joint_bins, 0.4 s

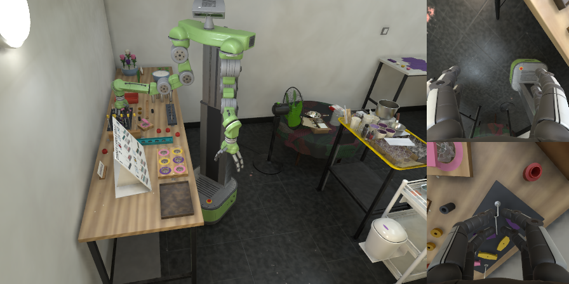R joints 46 -15 69 45 42 -122 1, 375 -503 73, 0 0 -100, 100 -8 0, 8, tips 18 -11 147, 18 13 147, -18 12 147, -18 -13 147. L joints 36 -26 83 50 53 -138 106, 397 428 143, 0 0 -100, 0 -100 0, 126, tips 18 74 147, 18 -74 147, -18 -74 147, -18 74 147. Torso joints 809. Base. Camera 1407 1015 1122, -67 -46 -58, -59 81 4

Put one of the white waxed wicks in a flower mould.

128 128 128 128 128 128 128 0 128 132 128 128 125 128 128 125 128 128 131 129 128 128 128 128 128 128 128 255 128 128 128 128 128 128 128 128 128 128 128 128 128 128 128 128
